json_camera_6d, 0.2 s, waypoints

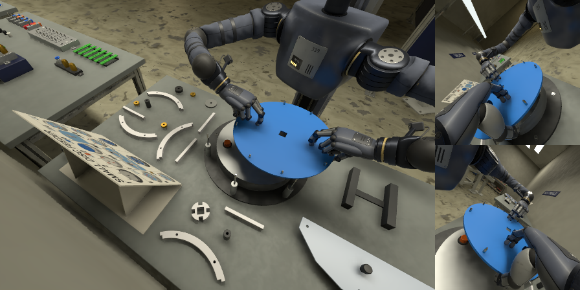R 106 -87 665, 28 71 65, 80 20 -57, 61, tips 15 5 124, 23 81 125, 6 82 124, -10 41 60, -22 40 55. L 320 14 591, -28 39 88, 72 69 -8, 58, tips 15 -10 124, 23 -83 125, 6 -83 125, -10 -40 66, -21 -39 60. Base. Camera 641, 1 -60 -80
{"right": {"position": [0.106, -0.087, 0.665], "rotation": [0.532, -0.678, 0.508, 0.798, 0.201, -0.568], "gripper": 0.061, "thumb": [0.015, 0.005, 0.124], "index": [0.023, 0.081, 0.125], "middle": [0.006, 0.082, 0.124], "ring": [-0.010, 0.041, 0.060], "little": [-0.022, 0.040, 0.055]}, "left": {"position": [0.320, 0.014, 0.591], "rotation": [0.637, -0.610, 0.471, 0.720, 0.689, -0.081], "gripper": 0.058, "thumb": [0.015, -0.010, 0.124], "index": [0.023, -0.083, 0.125], "middle": [0.006, -0.083, 0.125], "ring": [-0.010, -0.040, 0.066], "little": [-0.021, -0.039, 0.060]}, "base": [0.000, 0.000, 0.000]}

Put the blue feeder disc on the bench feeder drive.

{"right": {"position": [0.050, -0.094, 0.703], "rotation": [0.523, -0.677, 0.518, 0.806, 0.197, -0.557], "gripper": 0.047, "thumb": [0.015, 0.012, 0.124], "index": [0.023, 0.082, 0.125], "middle": [0.006, 0.081, 0.124], "ring": [-0.010, 0.041, 0.061], "little": [-0.021, 0.040, 0.056]}, "left": {"position": [0.261, 0.008, 0.629], "rotation": [0.636, -0.608, 0.476, 0.719, 0.691, -0.078], "gripper": 0.042, "thumb": [0.014, -0.017, 0.124], "index": [0.023, -0.083, 0.125], "middle": [0.006, -0.084, 0.125], "ring": [-0.010, -0.040, 0.066], "little": [-0.021, -0.040, 0.059]}, "base": [0.000, 0.000, 0.000]}
